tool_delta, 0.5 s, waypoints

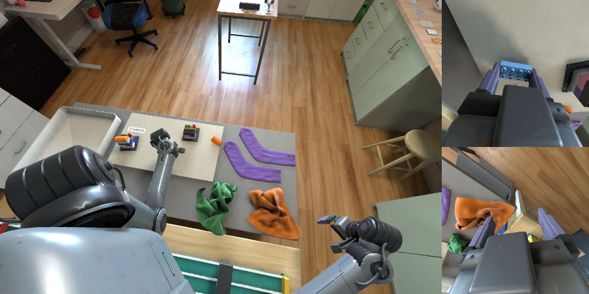R 423 716 -11, 0 100 0, 60 0 -80, 94. L -269 863 367, 0 100 0, 48 0 88, 62. Base. Head 53 64. Camera 910, 0 90 44, 100 0 0

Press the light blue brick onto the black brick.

R500500500 L498568449500500566490 B500500500
